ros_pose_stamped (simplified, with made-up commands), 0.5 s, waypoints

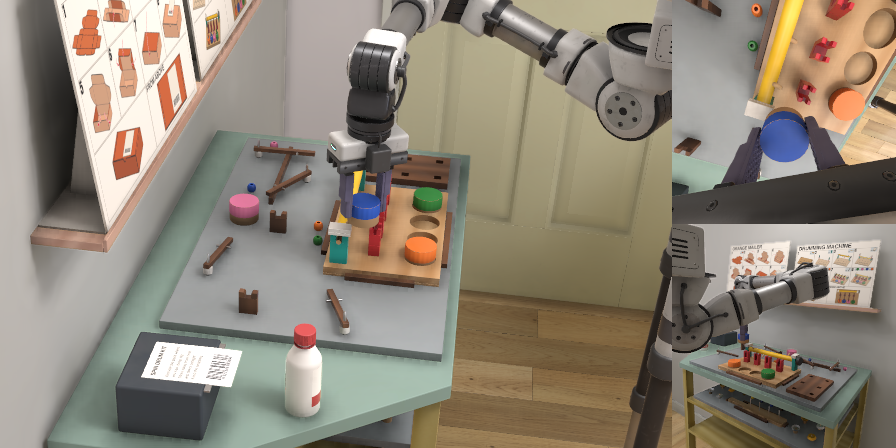R 604 277 133, 1 0 -100, -74 -68 -1, 46. Base. Camera 226 1707 953, 24 -83 -50, -95 -31 4
pose: {position: {x: 0.6038, y: 0.2773, z: 0.1329}, orientation: {x: -0.915, y: 0.402, z: -0.005, w: 0.004}}
gripper: {position: 0.0465}
base: {forward: 0.0000, left: 0.0000, turn_left: 0.000}

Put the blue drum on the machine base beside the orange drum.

pose: {position: {x: 0.5416, y: 0.1840, z: 0.1010}, orientation: {x: -0.907, y: 0.420, z: 0.003, w: 0.001}}
gripper: {position: 0.0408}
base: {forward: -0.0003, left: -0.0003, turn_left: 0.000}
